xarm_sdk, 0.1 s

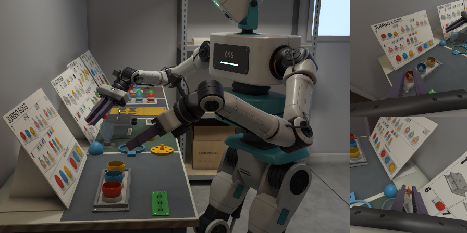R 559 -329 913, 76 22 -61, 41 -90 18, 20. L 632 224 987, 45 -68 -57, -84 -55 0, 25. Base. Camera 1081 1181 1325, -50 -83 -24, -86 51 1
right.set_servo_cartesian([559.0, -328.7, 913.0, 163.0, -50.7, 37.7])
right.set_gripper_position(132)
left.set_servo_cartesian([631.7, 224.2, 986.7, 179.9, -54.9, -56.6])
left.set_gripper_position(168)
base.move(0.0, 0.0, 0.0)

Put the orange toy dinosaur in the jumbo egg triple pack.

right.set_servo_cartesian([574.9, -275.5, 912.7, 162.4, -49.9, 42.4])
right.set_gripper_position(115)
left.set_servo_cartesian([631.7, 224.3, 986.7, 179.8, -55.0, -56.6])
